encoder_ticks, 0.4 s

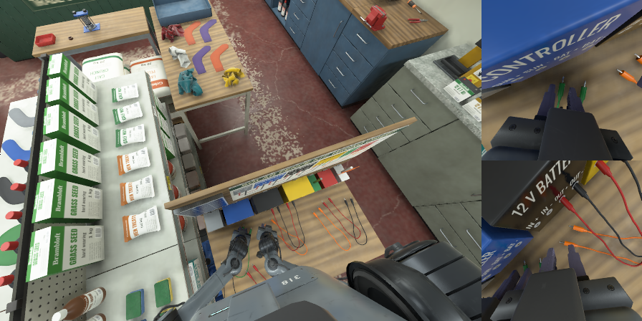R joints -29 11 -48 86 51 -42 41, 143 -142 86, 30 -21 -93, -56 -83 0, 26. L joints -8 11 -69 68 19 -36 20, 170 -15 33, 29 -20 -93, -57 -82 0, 26. Torso joints 753. Base. Camera 213 -19 1060, 34 -12 -93, -33 -94 0
1716,2174,1504,3027,2626,1574,2510,26,1952,2168,1267,2820,2266,1644,2276,26,753,0,0,2048

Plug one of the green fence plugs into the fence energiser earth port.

1716,2174,1504,3027,2625,1574,2510,26,1959,2146,1272,2760,2254,1679,2286,0,753,0,0,2048
